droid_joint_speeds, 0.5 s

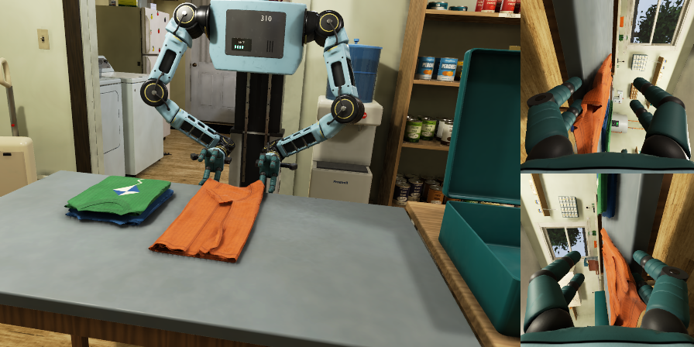R joints 21 26 -113 89 -65 -99 -56, 312 -98 39, 99 0 -13, -13 0 -99, 70, tips 19 -43 131, 19 43 131, -19 43 131, -19 -43 131. L joints 21 25 -114 88 -65 -99 -56, 310 90 39, 99 0 -12, 12 0 99, 69, tips 19 43 131, 19 -42 131, -19 -43 131, -19 43 131. Torso joints 807. Base. Camera 1447 208 413, -95 -11 -30, -14 99 6

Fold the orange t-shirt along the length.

[0.00, 0.00, 0.00, 0.01, 0.00, 0.00, -0.01, 0.54, 0.000, 0.022, 0.000, 0.000, -0.024, 0.000, 0.000, -0.024, 0.000, 0.000, 0.024, 0.000, 0.01, 0.00, 0.00, 0.01, 0.00, 0.00, -0.01, 0.56, 0.000, -0.024, 0.000, 0.000, 0.025, 0.000, 0.000, 0.024, 0.000, 0.000, -0.024, 0.000, 0.000, 0.000, 0.000, 0.000]
